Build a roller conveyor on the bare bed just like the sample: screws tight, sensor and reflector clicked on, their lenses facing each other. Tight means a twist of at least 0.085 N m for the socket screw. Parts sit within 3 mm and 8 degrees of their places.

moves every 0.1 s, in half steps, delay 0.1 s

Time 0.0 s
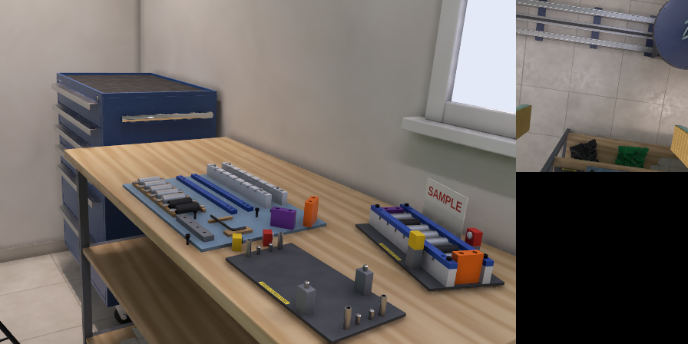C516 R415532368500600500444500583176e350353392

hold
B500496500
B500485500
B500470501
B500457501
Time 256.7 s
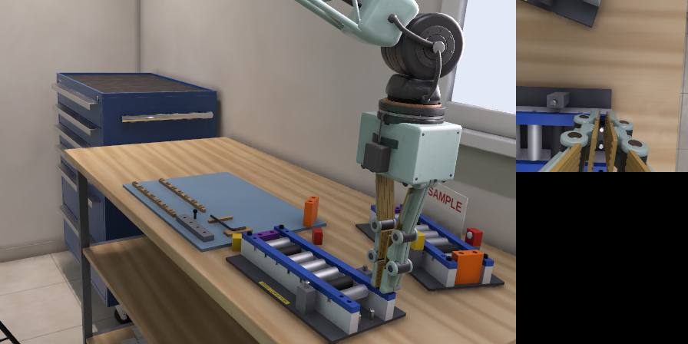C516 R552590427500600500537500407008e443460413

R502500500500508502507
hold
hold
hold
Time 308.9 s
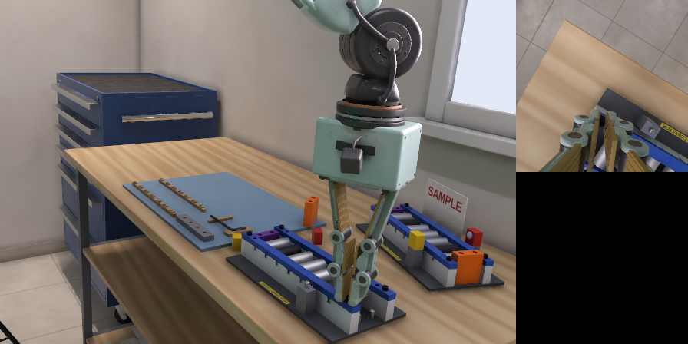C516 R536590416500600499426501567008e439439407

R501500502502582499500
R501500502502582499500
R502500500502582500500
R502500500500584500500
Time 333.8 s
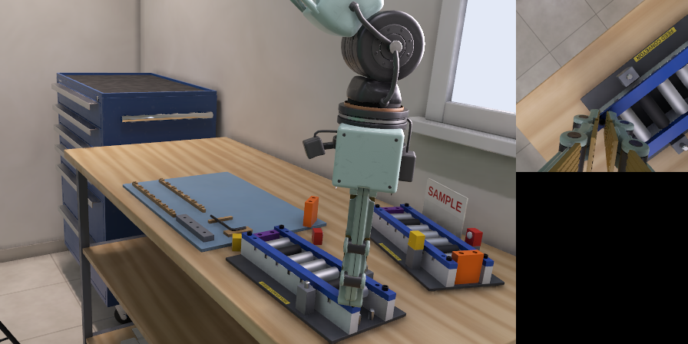C516 R536590416500600499529501596009e439440407

R500498502500582500500
R500498502500582500500
R500498502500582498500
R500498502500580498500
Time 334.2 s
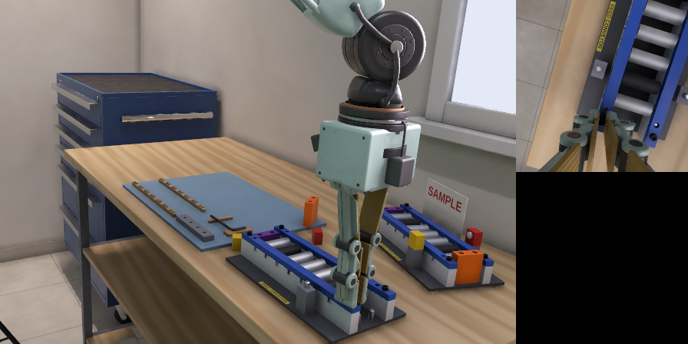C516 R536590416500600499578501562009e439440407

R500498502500582500500
R501498502501584502500
R501498502502584500500
R501498502500584498500
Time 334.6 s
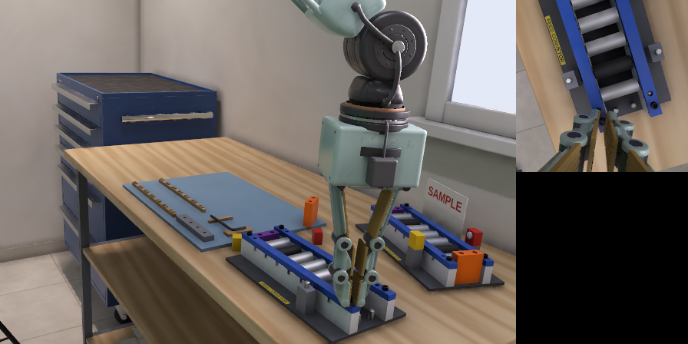C516 R536590416499600499600501498009e439441407

R501498502500584498500
R501498502500586498500
R501500502500586498500
R500500500500584498500
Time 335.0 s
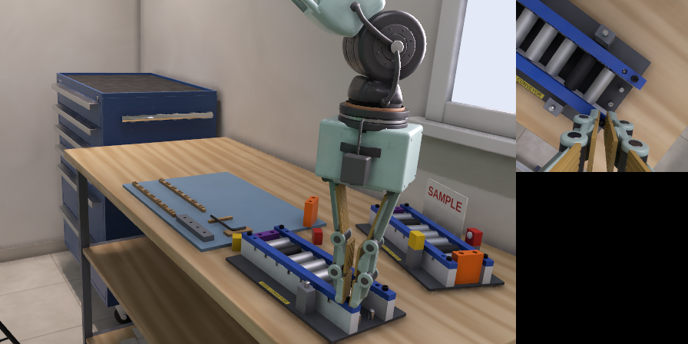C516 R536590417500600500580500439008e439439407

R500500500500584500500
R500500500502584500500
R500500500500562500500
R500500500500536500510
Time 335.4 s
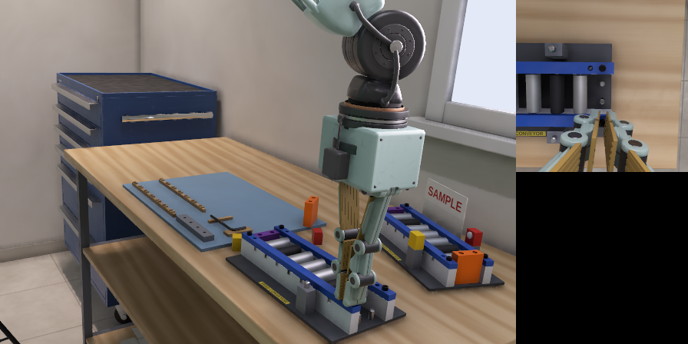C516 R536590417500600500539500408008e439440407

R500500502500516500507
R500502500500506500500
hold
R500500500
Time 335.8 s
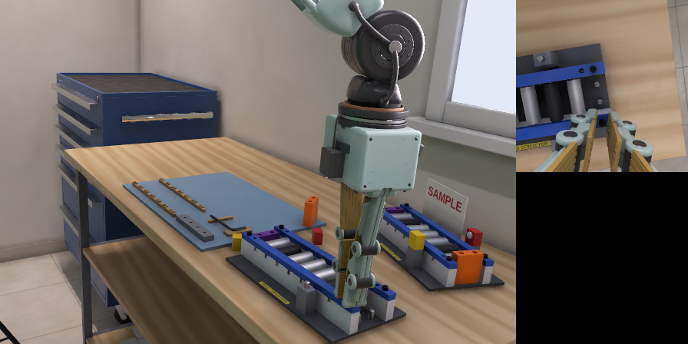C516 R536590417500600500528500404015e439439407

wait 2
R500482500
R499464504502498500500
R492456517503490503500
R482468531507480506500
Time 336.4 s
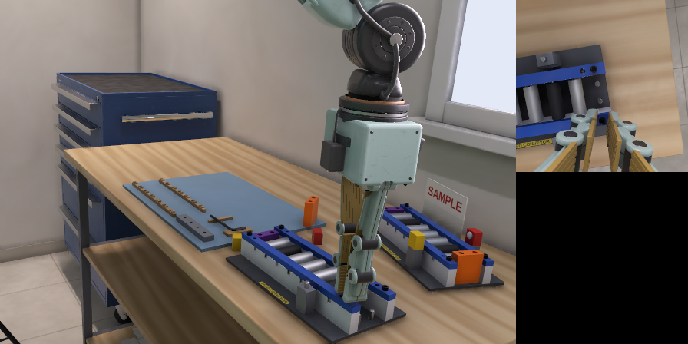C516 R536587417500600501529501404015e438437407

R468484554514466510500
R458494572522454512500
R452500585528446511500
R447502592531444510500
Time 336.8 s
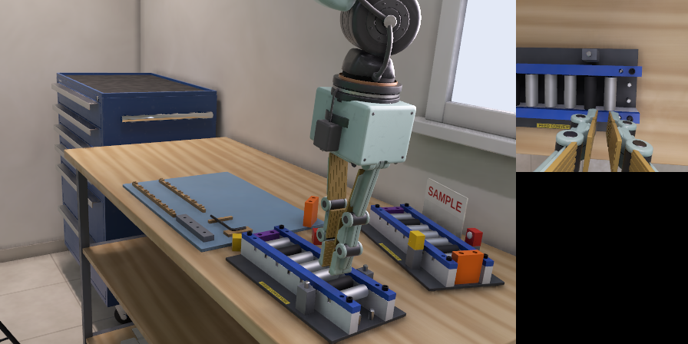C516 R530582427494599509550510414015e437433409

R444502593535442507500
R446502594536442505500
R447502592538444503500
R446500594541446502500
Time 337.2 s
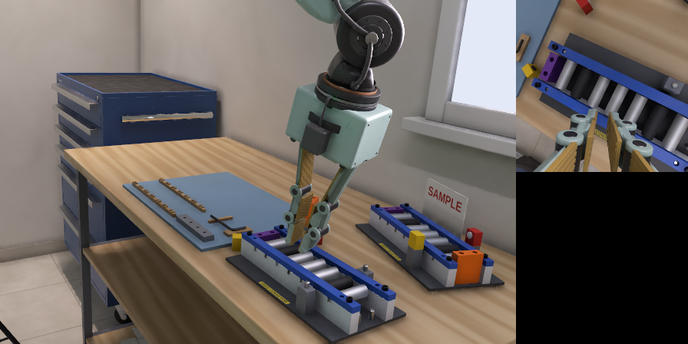C516 R518582449482595526582529451015e437435414

R447502592544446498500
R446500594544448496500
R446500594547450495500
R446500594547452491500
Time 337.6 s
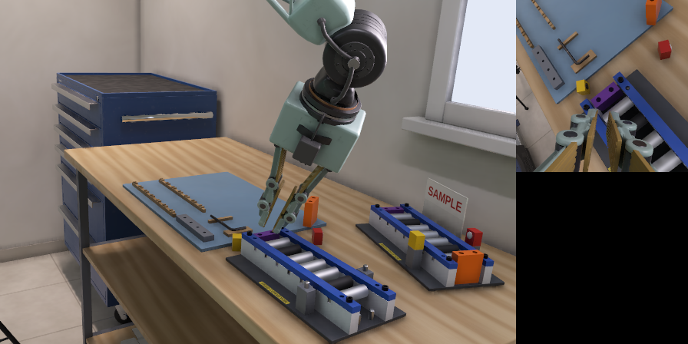C516 R506582469471586542594534495015e438439418

R447502592548452489500
R445502592548454487500
R450510589548458487500
R453520581546464487500
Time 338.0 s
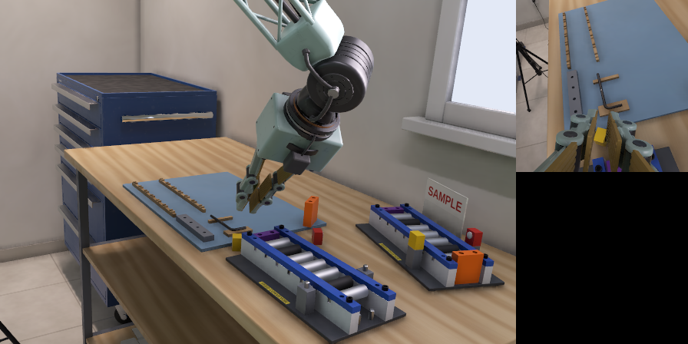C516 R497582486463576554592522532015e438444422

R464542565540474489500
R473554545531482491500
R484554525
R494540509508498500500
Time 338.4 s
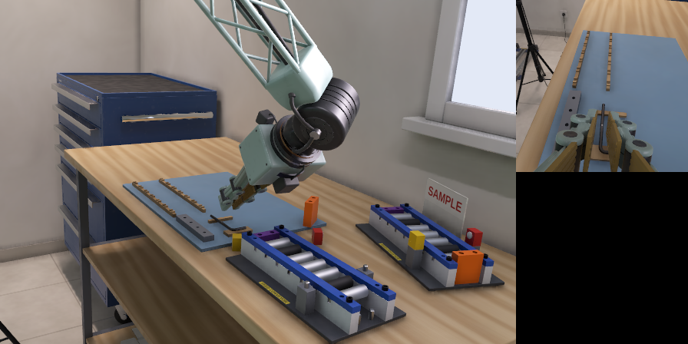C516 R488591500456563564583502556015e441459427

R500520502
hold
hold
R500498500500500498500
